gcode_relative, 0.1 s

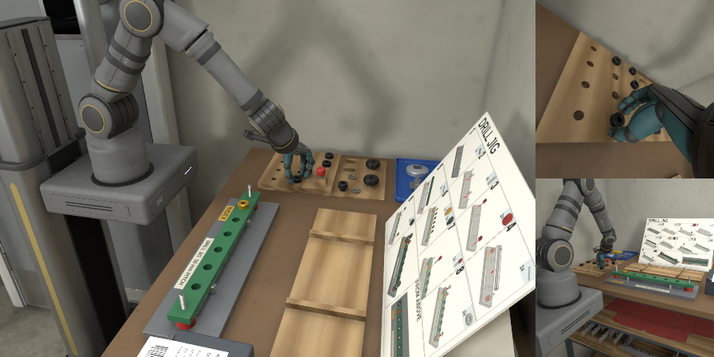R 473 123 30, 0 0 -100, 53 85 0, 34, tips 12 16 104, 20 63 106, 5 63 105. Base. Camera 666 -793 534, -25 84 -48, 96 26 -4

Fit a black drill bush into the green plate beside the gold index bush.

G91 G1 X0.0 Y0.0 Z0.0 A0.0 B0.0 C0.0 S29.8
M100 (thumb) 0.2 3.0 0.0
M100 (index) 0.0 -3.9 0.0
M100 (middle) -0.2 -2.6 0.0
